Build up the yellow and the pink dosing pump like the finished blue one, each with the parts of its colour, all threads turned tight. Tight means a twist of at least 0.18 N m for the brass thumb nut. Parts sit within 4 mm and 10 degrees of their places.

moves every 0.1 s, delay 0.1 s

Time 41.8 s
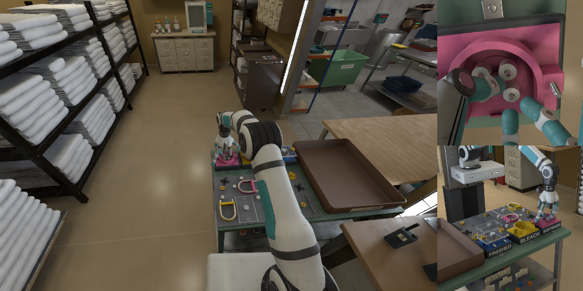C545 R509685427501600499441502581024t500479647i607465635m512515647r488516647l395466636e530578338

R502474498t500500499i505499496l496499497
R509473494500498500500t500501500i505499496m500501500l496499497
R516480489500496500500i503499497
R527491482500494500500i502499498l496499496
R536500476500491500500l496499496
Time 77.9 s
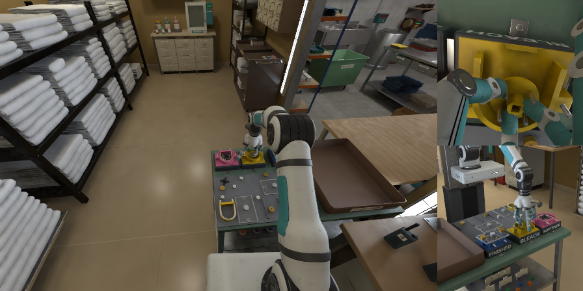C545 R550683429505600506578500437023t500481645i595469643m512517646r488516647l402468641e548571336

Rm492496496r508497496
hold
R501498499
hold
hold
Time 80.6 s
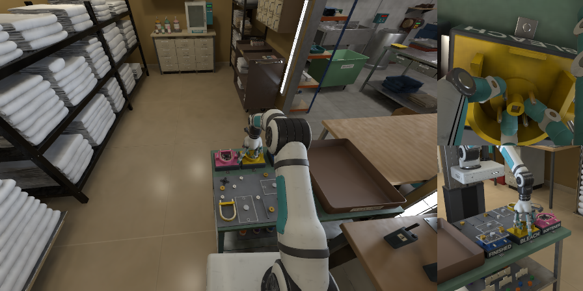C545 R551689429503600502582498442026t500480646i594470644m513518646r487516646l402468641e548576339

Rt500496500i504499498m502503500r498504500l498499499
Rt500497500i503499498r498505500
R501499498m502503500l498499499
Rm502503500r497506501
R501497498t500500501i515495488m502503501r498504502l487496489
R502485498t500499501i517494486m501502501
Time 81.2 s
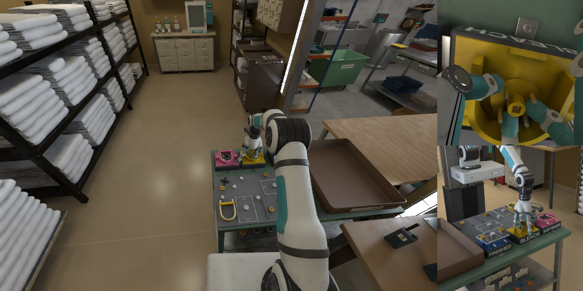C545 R550689429503600502582498442030t500476646i596469643m514519645r487517645l399467639e548575339

R501473497t500502499i514495489m499498500r500500501l492498493
R499469494500497501500t500507497i505498496m496494498r504495498l501501501
R495474488500491501500t500507497i497501502r504494497l506502505
R491485480500481500500t500500502i503499497m500500501r501499501l498499498
R487495472499471500500t500496502r499502501
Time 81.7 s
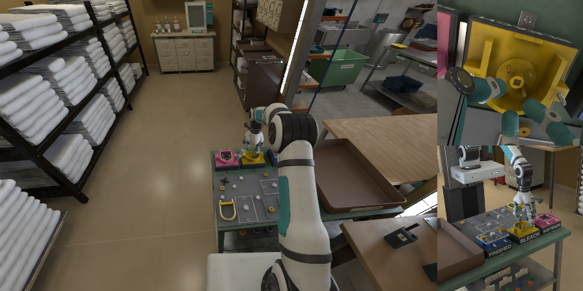C545 R549676425502600502587499451021t500482644i607465634m512516645r489515645l392465634e547565332

R486502470499465501500t500500501i503499497m499499500r500499500l497499498
R487506472499463501500t500499500i502499498m501501500r499501500l498499498
R488507474499462501500t500503499i500499500m499498499r501498499l501500500
R488507474499462501500t500499501i502499498m500500501r499501501l499500498
R488508473499463501500i501500499l497499498
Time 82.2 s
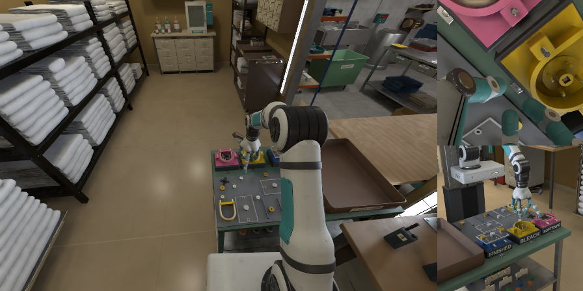C545 R541679410500600502598499518024t500481646i612463630m513517646r488516645l391464633e545557325

R487509471499463500500l498499498
R486511470499466500500i502500498l496499496
R486514471499472500500i503499497l498499498
R490516479499484500500
R496517488
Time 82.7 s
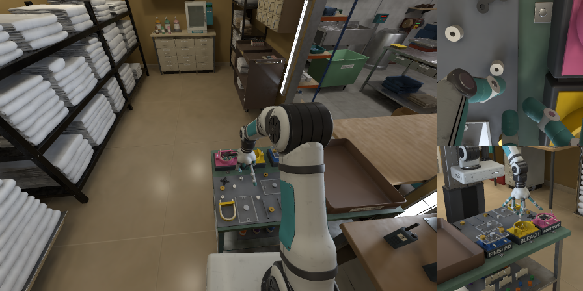C545 R534686395500600500570500571026t500479647i611464631m513517647r487517646l387463629e542553321

R499511495
hold
R501499499
hold
R501501499
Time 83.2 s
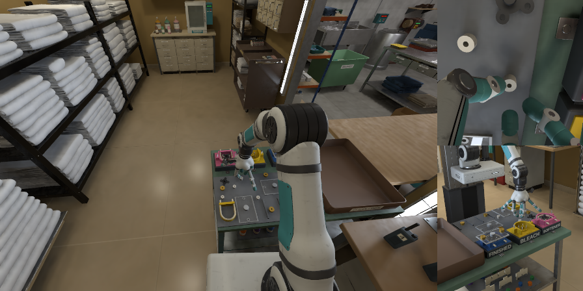C545 R533690393500600500569500572026t500479647i611464631m513517647r487517646l387463629e541555322

R502510499
R503519498501499501500t500502500i501500499m499499500r501499500
R503520498t500505500m497496500r503496500
R502514499t500506500
R501507499t500506500i502499498m497496500r503496500
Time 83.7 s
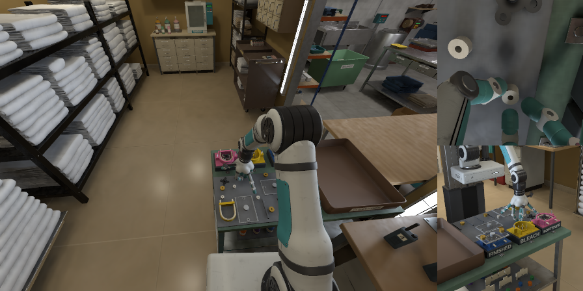C545 R533698393499600500568501573019t500483647i610464632m511514647r489514647l387463629e541558326

Rt500506500m497496500r503496500
Rt500501500r502498500
Rt500502498i501500499m498498498r501499498l502501501
Rr501499498l503501503
Ri499500501m499499498l503501503
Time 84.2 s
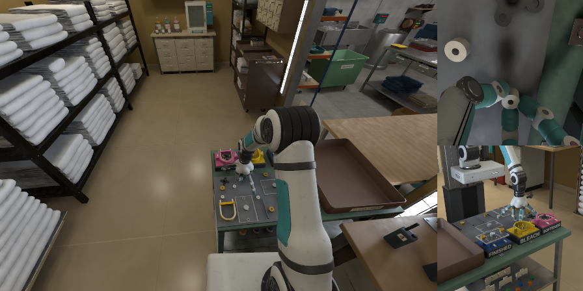C545 R533699393499600500568500573015t500485647i610464632m509513647r490513646l389464630e541559326

Rl503501503
Rl501501501
R501497499
R501490499l501500500
R502481501500498500500
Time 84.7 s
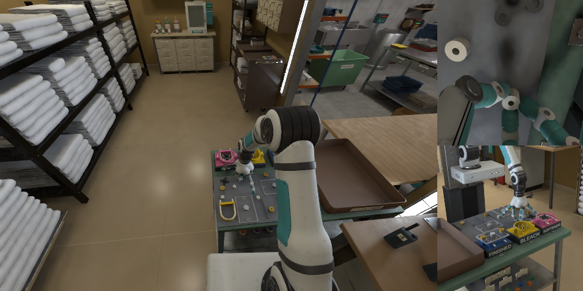C545 R533697393499600500568500573015t500486647i610464632m510513647r490513646l391465633e541558325

R506475509500490500500
R511474517500480500500
R514479524500469500500
R515484527500462501500l500500501
R515487527500460501500
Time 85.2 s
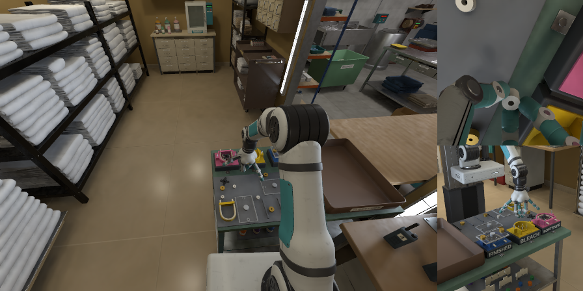C545 R539685403498600500530501595015t500486647i610464632m510513647r490513646l392464633e544557325

R515487526500459500500
R516487526500459500500l499500500
R517487528500461500500
R516490528500469500500
R515496526500478500500
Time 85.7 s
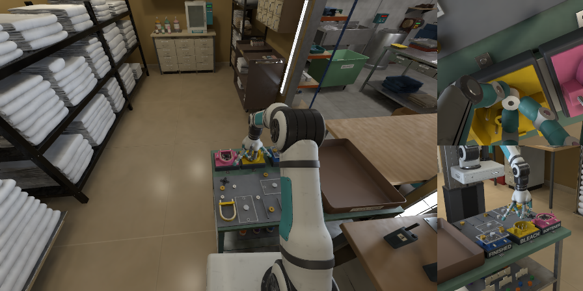C545 R546679417499600498463501593015t500486647i610464632m510513647r490513646l392465633e547563330

R510505517500488500500
R505511507
R502508501
hold
hold
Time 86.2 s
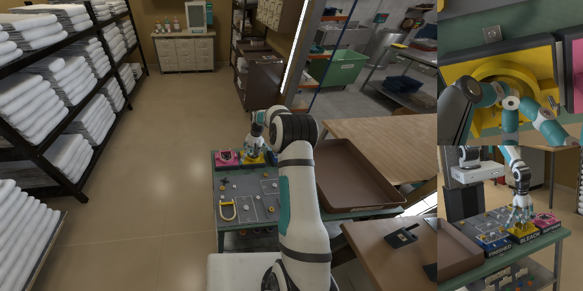C545 R550682424499600498449501586015t500486647i610464632m510513647r490513646l392465633e549570336

R500501500502500499500
R500503500503500499500
R500504500
R500504499
hold
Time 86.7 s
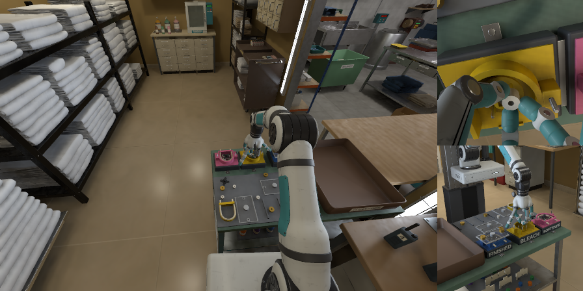C545 R550684424500600500449500586015t500486647i610464632m510513647r490513646l392465633e549570336

hold
hold
hold
R501502499
R501504499t500501499m499499499r500498499
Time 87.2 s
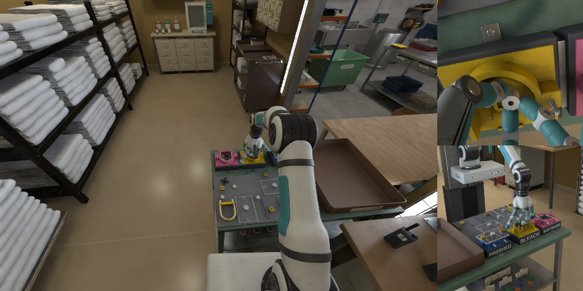C545 R549685424500600500449500586015t500486647i610464632m510513647r490513646l392465633e549570336

Rt500501500m499500500r500499500
Rt500499500m500501500r500501500l499500500
Rm501501500r499501500
Rm501501500r499502500
Rt500499500m501501500l500500501
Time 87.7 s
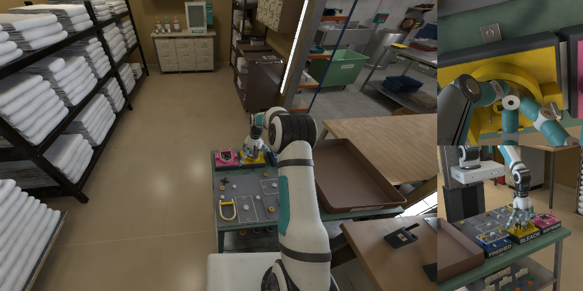C545 R549686424500600500449500586017t500484647i610464632m510514647r490514646l392465633e549571336

Rt500497500m502503500r497504501
hold
Rm502503500r497504501
Rm502502501l499500499
R500498499t500499500m503502501r497504501
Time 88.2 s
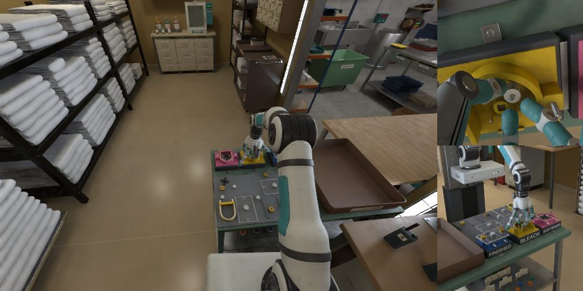C545 R550686424500600500450500586023t500481647i610464632m511517646r488516646l393465635e549571336

R500487499m503502501r498504501
R499477497t500499500m503502500r499502500l498499498
R494479489500497500500t500498500m501501500r501499500l497499497
R489488480500493500500i502500498m499499500r502498500l495498496
R483498469500486500500l496499497
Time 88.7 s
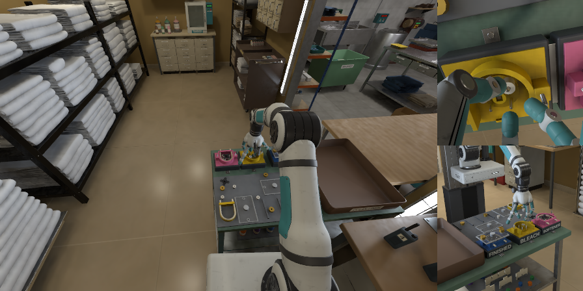C545 R547678421500600500447500585028t500480647i610464632m514518647r486519647l394466636e548566333

R478505461500480500500
R475509457500475500500i504499496l496499496
R474509456500472500500i504499496l496498496
R474509456500472500500
R475510457500473500500
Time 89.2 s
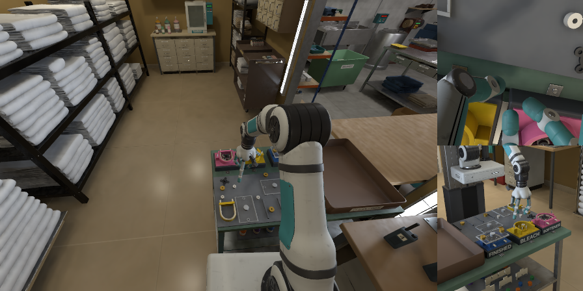C545 R533683397500600501413500549026t500479647i610465632m513517647r488517647l388464630e542553320

R476510459499477500500l499500499
R479510462499483500500
R485511472500490501500
R491511483500496501500
R497507492
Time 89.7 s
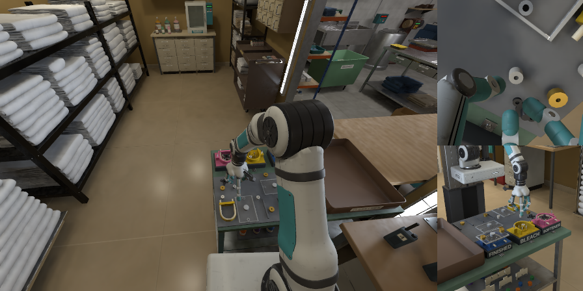C545 R523689380500600501403500523026t500479647i610465632m513517647r488517647l387463629e537549315

hold
hold
hold
R501510499
R502520499t500502500m499498500r501498500
R502520499t500505500m497496500r503495500
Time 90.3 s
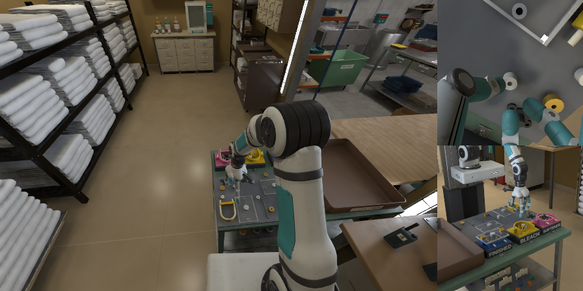C545 R523693379500600500403500523026t500479647i610465632m513517647r488517647l387463629e536552318

R501514499500500500500t500505500m497496500
R501507499t500505500m496495500r503495500
Rt500505500m496495500r503495500
Rt500505500m496495500r504495500
Rt500502498i503499497m498498498r502498498l501500501
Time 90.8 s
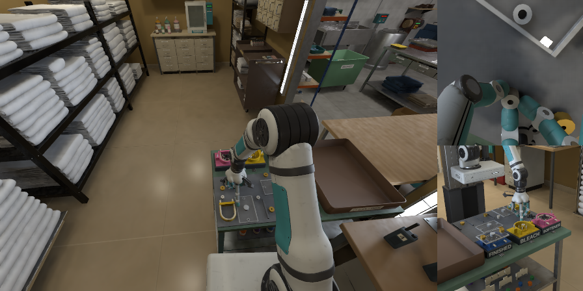C545 R523699379500600500403500523014t500485648i610465632m509512648r491512648l387463629e536554320

Ri502499498l503501502
Ri501499499l504501503
Rm499499499r501499499l503501503
hold
R501497499
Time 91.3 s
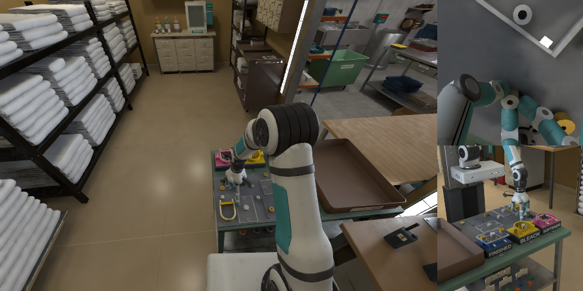C545 R523699379500600500403500523014t500485646i610464632m509512647r491512647l390464632e536554320

R501491499
R501483499
R502474501
R504469504500498500500
R511471513500494500500
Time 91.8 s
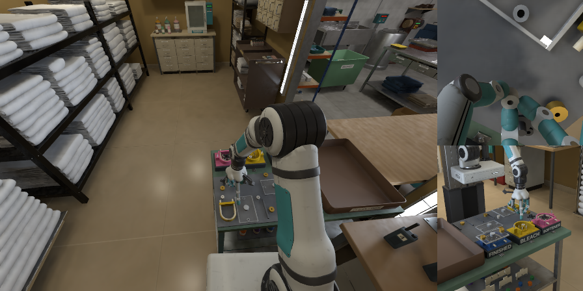C545 R523690380500600501403500523014t500485646i610464632m509512647r491512647l391465633e537549314

R519476523500489500500
R525482532499484500500
R529487537499480500500
R530489538500478500500
R530489538501477500500
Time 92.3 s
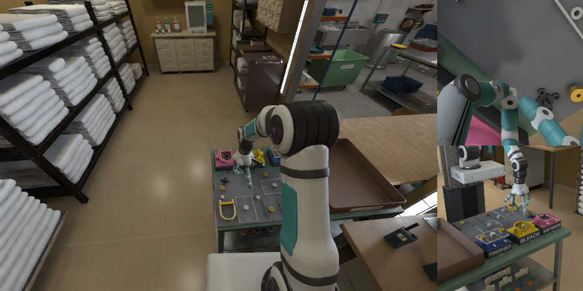C545 R535680396500600499400500494014t500485646i610464632m509512647r491512647l391465633e544552319

R530489538501477500500
R530490538501478500500
R529492537501481500500
R527496534500485500500
R521505526500491500500
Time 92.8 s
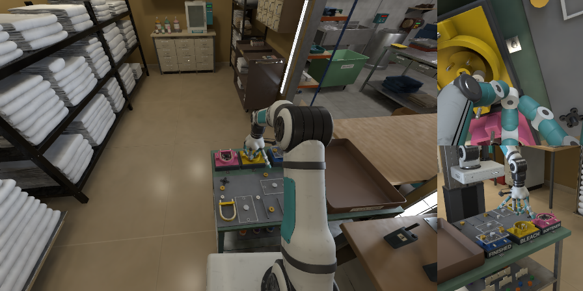C545 R551675418499600499411499455014t500485646i610464632m509512647r491512647l391465633e550563330

R514513517501496500500
R508515509
R504514503
R502509500
hold
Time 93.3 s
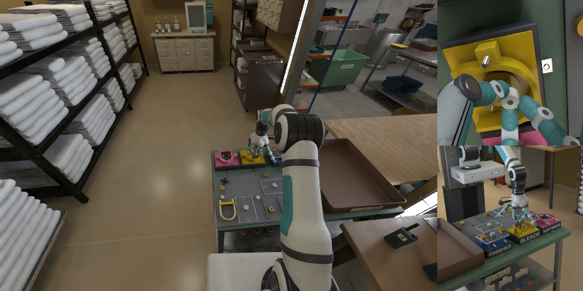C545 R556682425499600499413499450014t500485646i610464632m509512647r491512647l391465633e552570335

hold
hold
R500501499499500501500
R500503500499500502500
R500504500
R500503499
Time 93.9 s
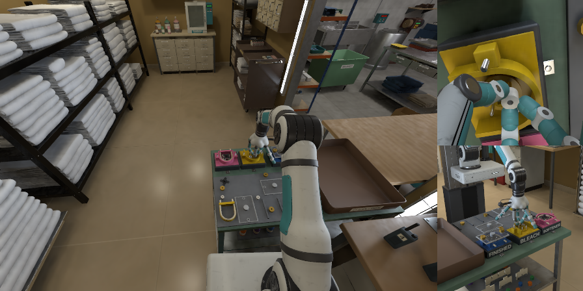C545 R556683425498600499413497450014t500485646i610464632m509512647r491512647l391465633e552571336

hold
R501500499
hold
Rt500502500m499498499r502498499
hold
R500502498
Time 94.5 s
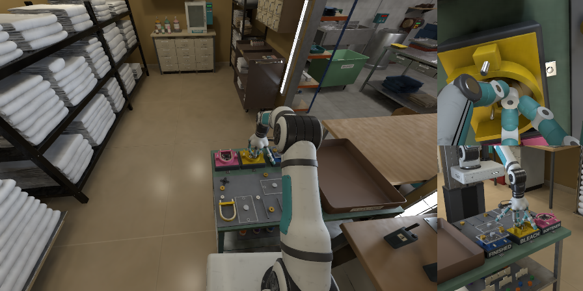C545 R556684425498600499413497450014t500485647i610464632m509512647r491512647l391465633e552572337

R500504498t500501499r501499499
R500503499m499500500
Rt500500499m500501500r499500500
Rt500499500r499501500
Rt500499500m501501500
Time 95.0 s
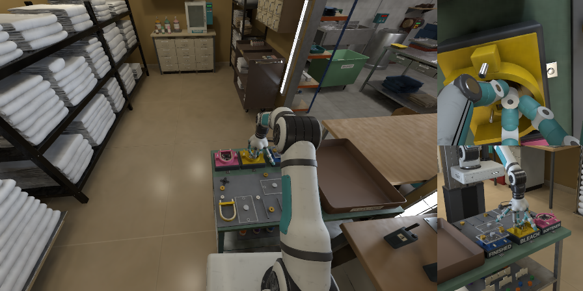C545 R556686425498600499413497450015t500484647i610464632m510512647r491512647l391465633e552572337

Rt500499500m501501500r499502500
Rt500497500m502503500r498504500
Rt500496500m502503500r497504501
Rm502503500
hold
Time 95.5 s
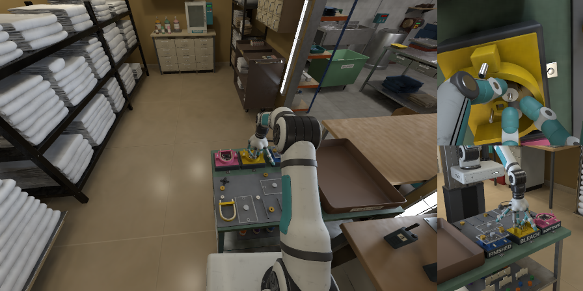C545 R556686425498600499413497450022t500481647i610464632m512515647r489515647l391465633e552572337

R501497499m501502500r498503500
R501486499t500498500i501500499l498499498
R501474497i502499498l497499497
R500473490500498500500r500501500l497499497
R499481480500496500500i503499497l497499498
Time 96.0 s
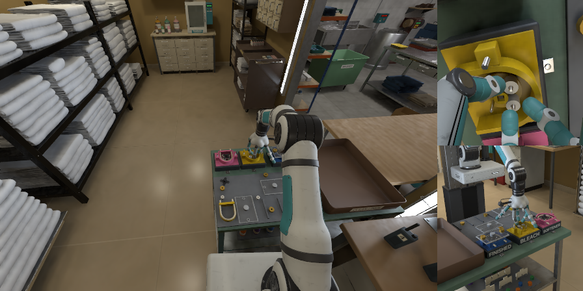C545 R556680424498600499413497450027t500479647i610464632m513517647r487517647l390464632e552569335

R498493468500492500500
R498502457500487500500t500501500r500499500
R497508451500483499500
R497510449500481499500l499500499
R497510449500480499500i503499497
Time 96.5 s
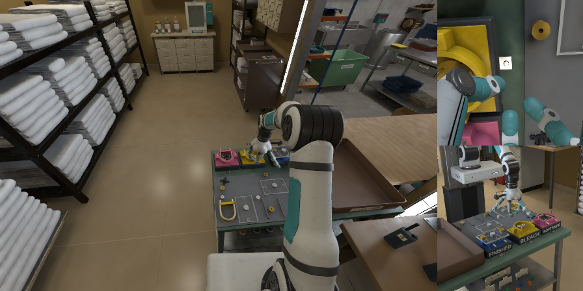C545 R554678403499600499428499431026t500479646i611464631m513517647r487517647l388464630e551553321

R497510449500479500500
R497510448500480500500l498499498
R497510449500481499500
R497510452500484500500
R498511457500488500500
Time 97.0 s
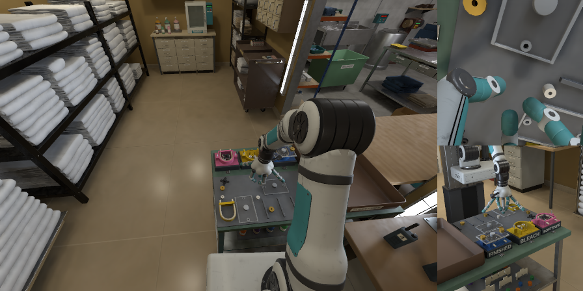C545 R553684378500600500456500410026t500479646i612463630m513517647r487517647l388463630e550545310

R499512468500493500500
R499512480
R500507490
hold
hold
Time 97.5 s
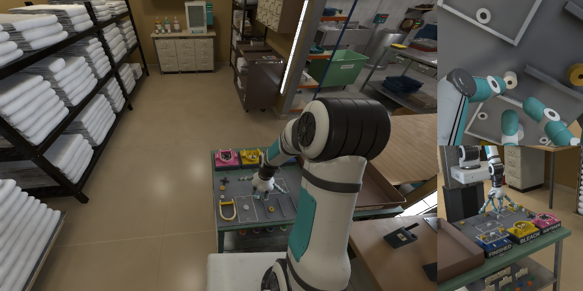C545 R552690363500600500467500406026t500479646i612463630m513517647r487517647l387463629e550543306

R501511500
R502522500t500501500i501500499m498498499r501499500
R502522501t500505500m496495499r503496500
R501515500
R501507498t500505500m497496500r504496500
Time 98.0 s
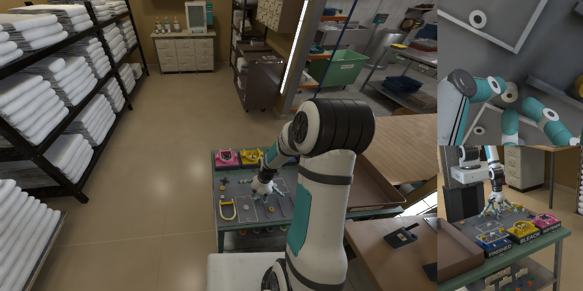C545 R552698363500600500467500406020t500482647i611464631m511515646r489515647l387463629e550547313

Rt500505500m497496500r504496500
Rt500505500m497496500r504496500
Rt500502499m499499499r501498499l501500501
Rt500501498i500500499r501498498l502501502
hold
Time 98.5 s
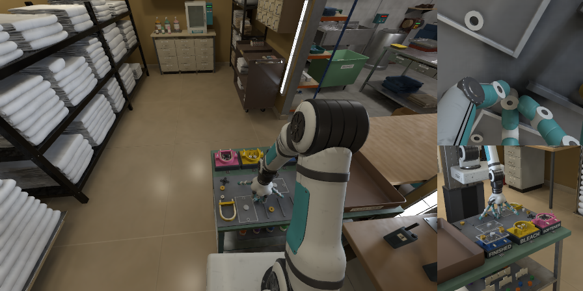C545 R552699363500600500467500406014t500485647i611464631m509512647r491512648l387463629e550547314

Ri500501500l502501502
hold
R500498500
R500490500
R501482503
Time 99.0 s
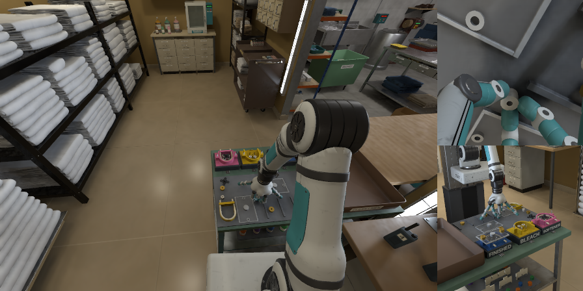C545 R552697363500600500467500406014t500485646i607466635m509512647r491512647l390464631e550546312

R500480515
R499481530
R499481542500499501500
R499481549
R498480550
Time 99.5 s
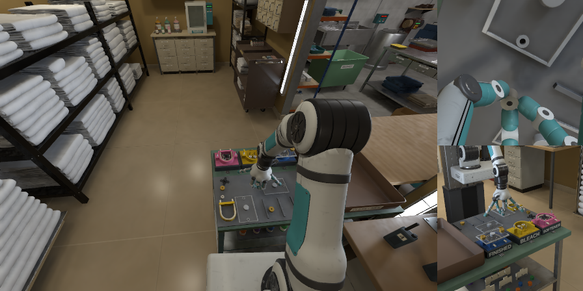C545 R552687382499600500467500405014t500485646i607466635m509512647r491512647l390464631e550548314

R498480550500499500500
R499480550
R499480550
R499480550
R498481550501499501500
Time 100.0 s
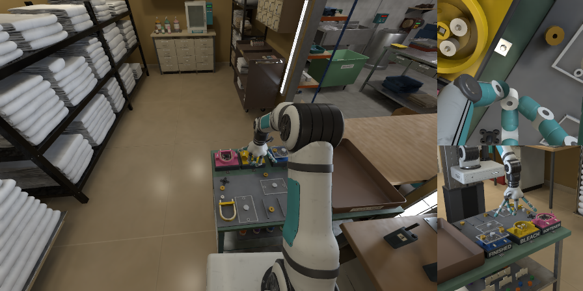C545 R550676410500600499468499405014t500485646i607466635m509512647r491512647l390464631e549557325

R498487547
R499495542
R500508530
R500519518
R500521509
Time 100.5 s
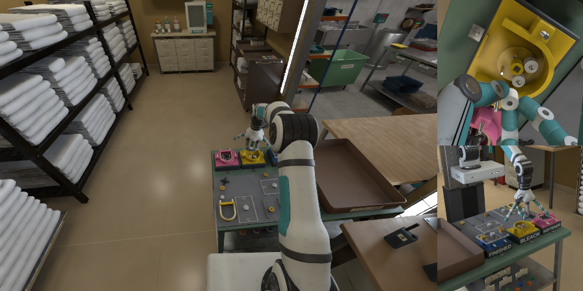C545 R549677430499600499469499405014t500485646i607466635m509512647r491512647l390464631e549572337

R500518504
R501510501
hold
R501499499
hold
hold
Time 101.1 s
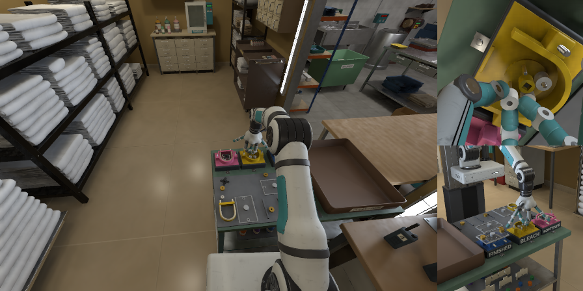C545 R549682431499600500469500405014t500485646i607466635m509512647r491512647l390464631e549575339

R501501499
R501502499499500500500
R501503499
R501503499
hold
hold
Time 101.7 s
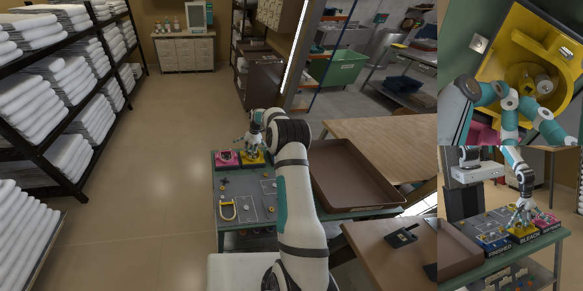C545 R549684431499600499469499405014t500485646i607466635m509512647r491512647l390464631e549577340

hold
R500502499
R500505499i502499498m500499499r501499499
Rt500501500i501500499m500499500
R501500499t500499500i501500500m500501500r500501500
hold
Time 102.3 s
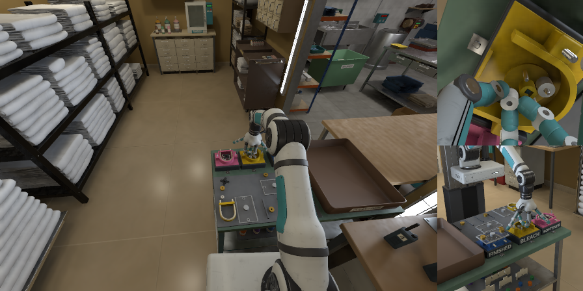C545 R549686431499600499469499405014t500484647i606467636m509512646r491512647l390464631e549578340

Rt500499500m501502500r499501500
Rt500499500i500499500r499501500
Rt500497500i498500502m503504501r498503500
Ri499500501m503504501
Ri501500500m503504501
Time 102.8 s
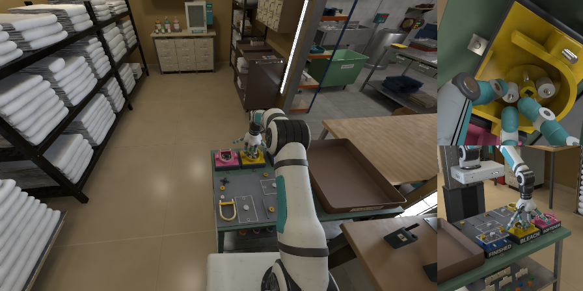C545 R549686431499600499469499405019t500482647i606466635m510514646r489515647l390464631e549578340

Rm503504501r499501500
R500498499t500499500m503504501r498502500
R500489497m503504501
R498479494500501500500m501502501r497502501
R492481485500507500500t500499500i503499498m499499500l499500499
